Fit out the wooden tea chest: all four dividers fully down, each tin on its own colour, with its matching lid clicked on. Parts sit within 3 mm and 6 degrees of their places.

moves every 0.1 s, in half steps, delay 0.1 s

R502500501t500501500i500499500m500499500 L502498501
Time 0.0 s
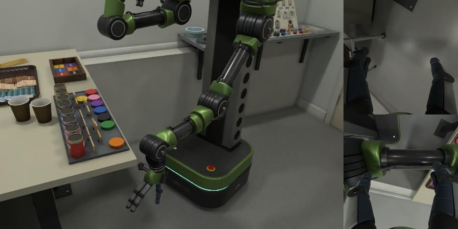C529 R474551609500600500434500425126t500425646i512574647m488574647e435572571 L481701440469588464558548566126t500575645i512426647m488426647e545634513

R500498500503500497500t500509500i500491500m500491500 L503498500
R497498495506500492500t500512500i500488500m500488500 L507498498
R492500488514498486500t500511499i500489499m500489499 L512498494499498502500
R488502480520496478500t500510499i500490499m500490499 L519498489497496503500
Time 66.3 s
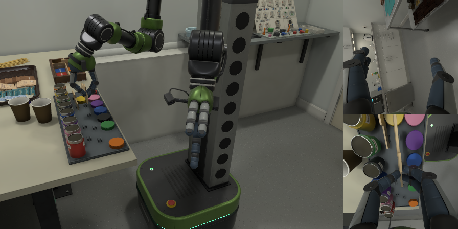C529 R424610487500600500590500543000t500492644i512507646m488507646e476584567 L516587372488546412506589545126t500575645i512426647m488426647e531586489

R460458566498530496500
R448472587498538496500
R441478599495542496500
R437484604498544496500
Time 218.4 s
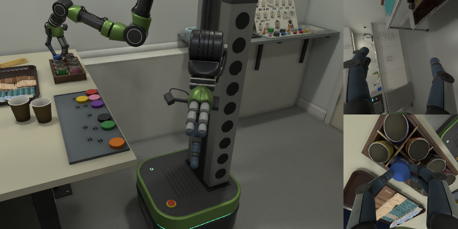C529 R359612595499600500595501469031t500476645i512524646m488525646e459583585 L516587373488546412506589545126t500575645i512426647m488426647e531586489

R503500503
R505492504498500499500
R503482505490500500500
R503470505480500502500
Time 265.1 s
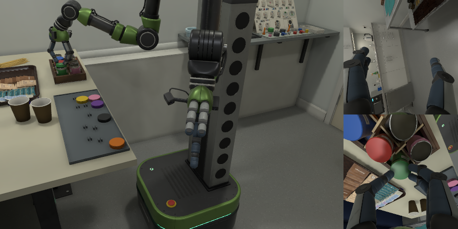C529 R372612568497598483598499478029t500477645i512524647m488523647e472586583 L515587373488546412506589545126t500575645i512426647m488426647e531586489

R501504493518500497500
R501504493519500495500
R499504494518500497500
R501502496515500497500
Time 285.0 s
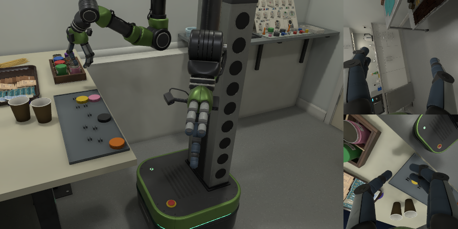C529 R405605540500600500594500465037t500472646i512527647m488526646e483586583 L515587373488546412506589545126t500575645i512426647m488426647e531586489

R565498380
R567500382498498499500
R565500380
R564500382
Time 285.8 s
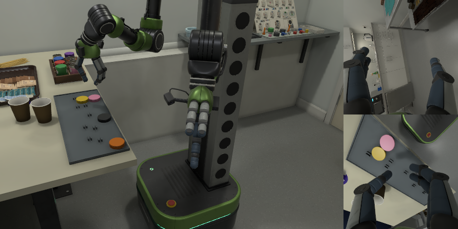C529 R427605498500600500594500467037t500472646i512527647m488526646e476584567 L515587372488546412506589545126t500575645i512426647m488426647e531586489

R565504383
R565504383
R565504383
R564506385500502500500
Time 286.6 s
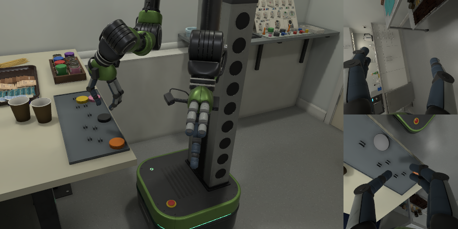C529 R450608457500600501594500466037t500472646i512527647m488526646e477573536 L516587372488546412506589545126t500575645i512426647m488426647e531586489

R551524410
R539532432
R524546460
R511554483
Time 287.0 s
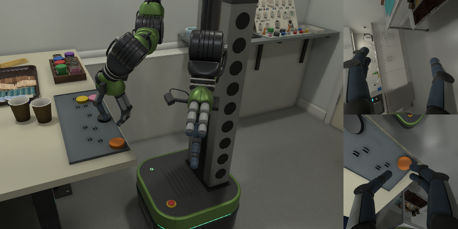C529 R458613441500600501594501465037t500472646i512527647m488526646e480563522 L516587372488546412506589545126t500575645i512426647m488426647e531586489

R501550498
R500536503
R500520503
hold
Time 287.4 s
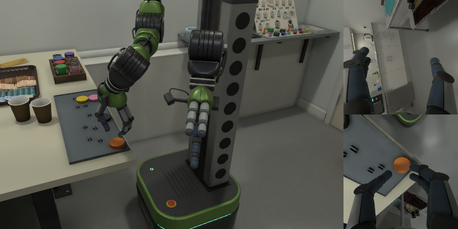C529 R458621440500600500594500465037t500472646i512527647m488526646e480561520 L515587373488546412506589545126t500575645i512426647m488426647e531586489

R500500503
hold
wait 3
R503502503500498500500
R504506501500496500500
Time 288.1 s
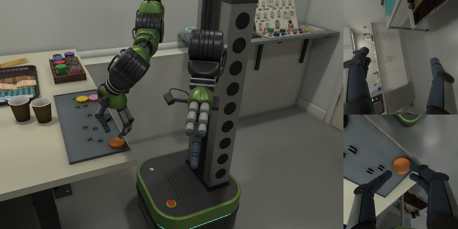C529 R458622440500600500594500465037t500472646i512527647m488526646e480561520 L516587372488546412506589545126t500575645i512426647m488426647e531586489

R506516502
R506526502500496500500
R505530504
R503528503
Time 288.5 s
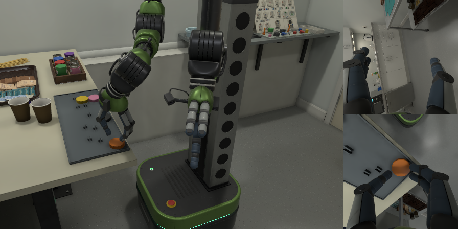C529 R459625440500600500595500467037t500472646i512527647m488526646e481561520 L516587372488546412506589545126t500575645i512426647m488426647e531586489

R502520501
R502514501
hold
R500502503
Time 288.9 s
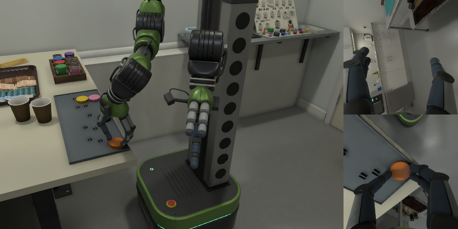C529 R459629439500600500595500468037t500472646i512527647m488526646e481561519 L516587372488546412506589545126t500575645i512426647m488426647e531586489

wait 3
R500498503i500496500m500496500
Ri500495500
Ri500495500m500501500
R500498503t500501500i500499500m500499500
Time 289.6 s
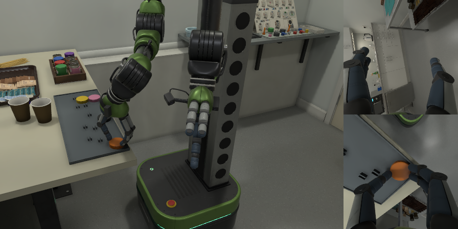C529 R459629439500600500595500468034t500472646i512523647m488525647e481561519 L516587372488546412506589545126t500575645i512426647m488426647e531586489

Rt500507498i500497499m500496499
Rm500495499
hold
Rt500504499i500496499m500496499
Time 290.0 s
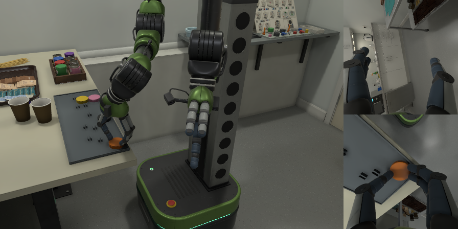C529 R459629440500600500595500468030t500476645i512522646m488523646e481561519 L516587372488546412506589545126t500575645i512426647m488426647e531586489

R500496503t500505499
R500494503t500506499i500495499m500495499
R502488501t500507498i500494498m500494498
R502482501t500508498m500493498
R502470501t500509497i500493498
R500462503t500510497i500492498m500492498
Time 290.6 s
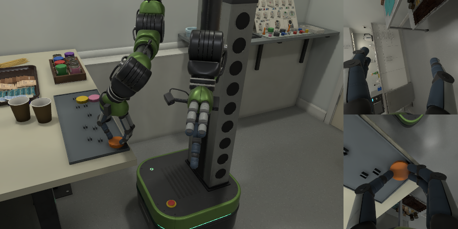C529 R459627439500600500595500468030t500476645i512522646m488523646e481561520 L516587372488546412506589545126t500575645i512426647m488426647e531586489

R500462503t500511497m500491498
R500472503i500491497
R500484503t500512496i500490497m500490497
Rt500513496i500489497m500489497
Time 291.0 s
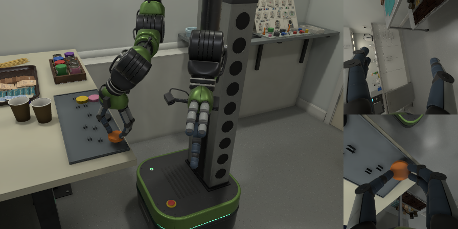C529 R459621440500600500595500468030t500476645i512522646m488523646e481561520 L516587372488546412506589545126t500575645i512426647m488426647e531586489

R502496501t500514495i500489496
Rt500515495i500488496m500488496
hold
R500496503t500516494i500487495m500486495
R500486503
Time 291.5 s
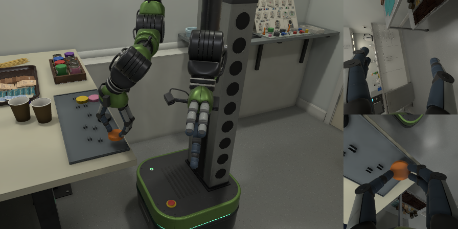C529 R459621439500600500595500468030t500476645i512523647m488523646e481561520 L516587372488546412506589545126t500575645i512426647m488426647e531586489

R500472503t500518493i500485495m500485495
R500444503
R500422503t500520493i500484495m500484495
R498410506498498499500
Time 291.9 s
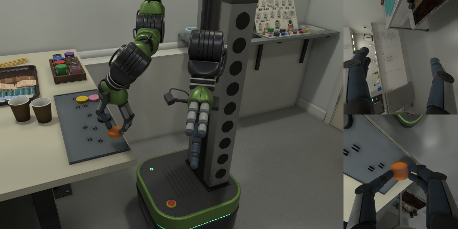C529 R459617440500600500595500468030t500476645i512523646m488523646e481562520 L516587372488546412506589545126t500575645i512426647m488426647e531586489

R494414513t500521492i500483494m500482494
R480434541500494500500t500522491i500482493
R465454569499492502500
R450472598497488500500t500523490i500481493m500480493
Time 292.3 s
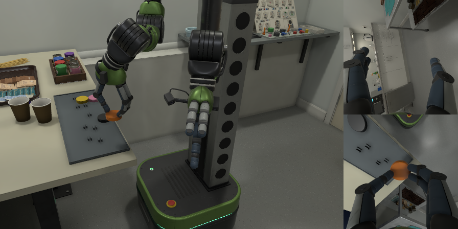C529 R458602442500600499595499469030t500476645i512523647m488523647e480562521 L516587372488546412506589545126t500575645i512426647m488426647e531586489

R441478615497486500500
R436484621497486500500
R437486624497486500500
R437488624497488500500
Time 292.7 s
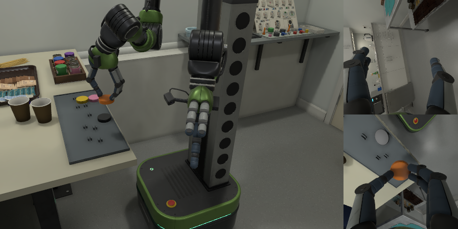C529 R449598460500600497597499476030t500476644i512523647m488523647e477573537 L515587373488546412506589545126t500575645i512426647m488426647e531586489

R437490624497490500500
R437492624497490500500
R435494622497490500500
R437496624497492500500
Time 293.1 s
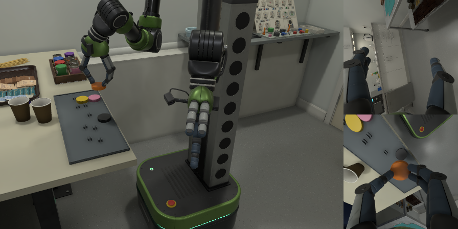C529 R437596481501600495599498483030t500476644i512523647m488523647e475581554 L516587372488546412506589545126t500575645i512426647m488426647e531586489

R435496622497494500500
R437496624497496500500
R437496624497496500500
R436498625
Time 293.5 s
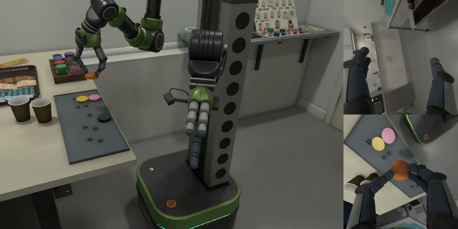C529 R426595502501600493599498488030t500476644i512523647m488523647e476585569 L516587372488546412506589545126t500575645i512426647m488426647e531586489

R435498622496500502500
R435500622
R437500624496504502500
R437500624497504500500
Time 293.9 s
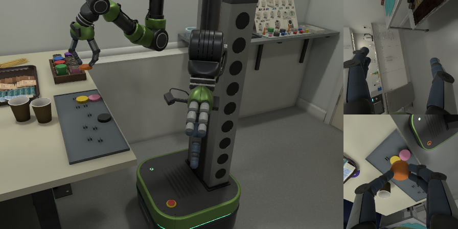C529 R415595523501600490599497489030t500476644i512523647m488523647e480586580 L515587373488546412506589545126t500575645i512426647m488426647e531586489

R437500624497506500500
R435502622497508500500
R437504624499510502500
R437504624499510502500
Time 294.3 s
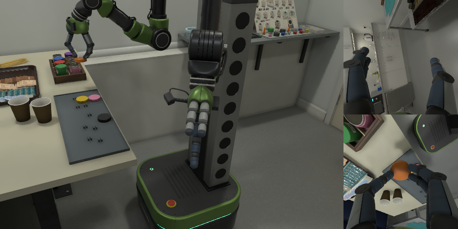C529 R403595545501599488599497486030t500476644i512523647m488523647e483586584 L515587373488546412506589545126t500575645i512426647m488426647e531586489

R438504622497512500500
R437506624496514502500
R437506624496514502500
R437508624499516502500
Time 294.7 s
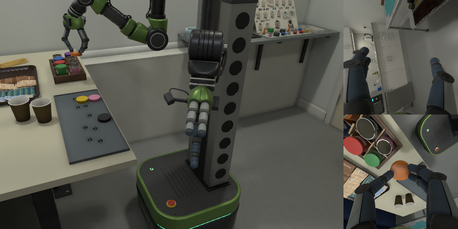C529 R392596566501599486598496479030t500476644i512523647m488523647e481586583 L515587373488546412506589545126t500575645i512426647m488426647e531586489

R436510621499516502500
R438514619499516502500
R440516616497516500500
R449522602497516500500
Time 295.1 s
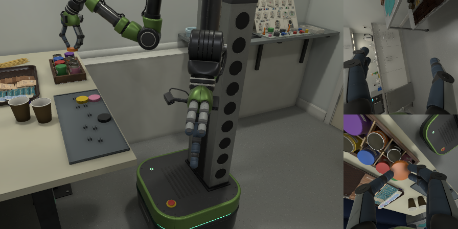C529 R381598587499599484595496470030t500476644i512523647m488523647e473586585 L515587373488546412506589545126t500575645i512426647m488426647e531586489

R458526584499514502500
R474528551
R488526524
R499518504
